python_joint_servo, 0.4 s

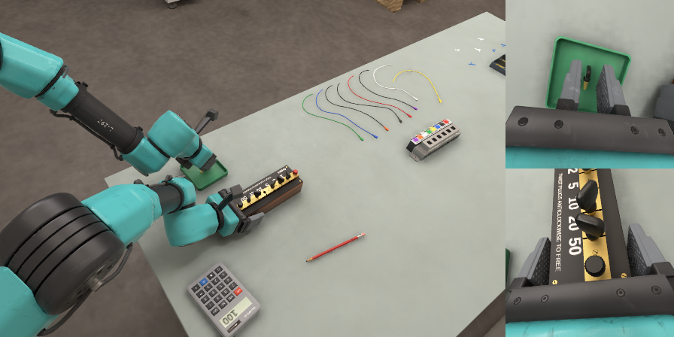R joints -20 66 84 36 -41 140, 802 8 26, 92 6 -40, 7 -100 0, 84. L joints -4 52 98 -88 25 -88, 778 178 48, 46 10 -88, 20 -98 0, 22. Camera 508 -390 821, 37 49 -79, 84 -54 6
right.servo_j([-0.343, 1.157, 1.470, 0.621, -0.714, 2.442])
right.gripper.move(0.084)
left.servo_j([-0.077, 0.909, 1.718, -1.528, 0.442, -1.540])
left.gripper.move(0.022)

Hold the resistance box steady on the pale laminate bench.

left.servo_j([-0.115, 0.873, 1.696, -1.406, 0.462, -1.592])
